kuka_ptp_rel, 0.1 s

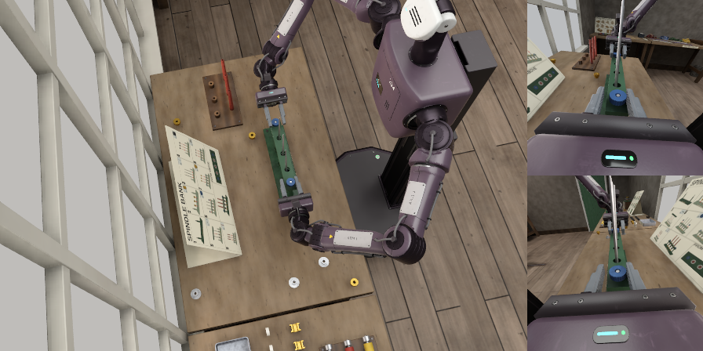R joints 72 61 -118 93 7 52 -126, 446 -117 128, 0 98 -21, 100 0 1, 39. L joints 69 60 -113 90 4 54 -127, 456 118 127, -1 -98 -21, -100 1 1, 39. Torso joints 770. Base. Camera 647 770 1744, -6 -39 -92, -98 21 -2

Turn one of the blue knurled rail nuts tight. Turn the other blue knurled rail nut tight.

R: PTP_REL {A1 -0.20, A2 -0.89, A3 0.64, A4 -1.46, A5 0.08, A6 0.59, A7 0.69}
R: GRIP(38.2)
L: PTP_REL {A1 0.06, A2 0.89, A3 -0.45, A4 1.24, A5 -0.12, A6 -0.38, A7 -0.61}
L: GRIP(38.3)
SET_base({forward 0.0, left 0.0, turn_left -0.05})
